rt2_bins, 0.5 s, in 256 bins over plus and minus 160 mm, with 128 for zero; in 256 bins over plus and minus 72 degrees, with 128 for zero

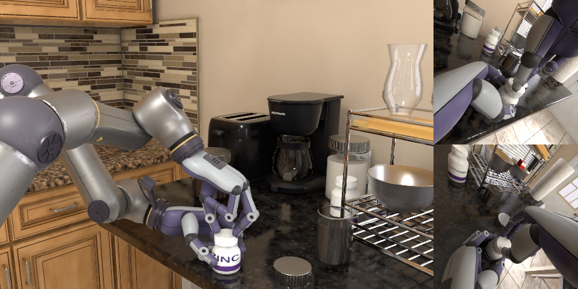R 576 29 83, 3 -1 -100, 69 -72 3, 22, tips 7 33 135, 24 69 136, 5 73 136, -11 28 71. L 571 27 28, 16 -89 -42, -99 -17 -1, 46, tips 16 -21 137, 25 -83 138, 5 -83 138, -11 -28 71. Camera 253 -624 413, 41 88 -23, 91 -42 0

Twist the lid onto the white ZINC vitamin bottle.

0 127 128 140 127 128 152 236 129 130 127 128 127 128 128 128 128 128 128 128 128 128 128 128 128 128 180 129 128 128 128 128 128 128 128 128 128 128 128
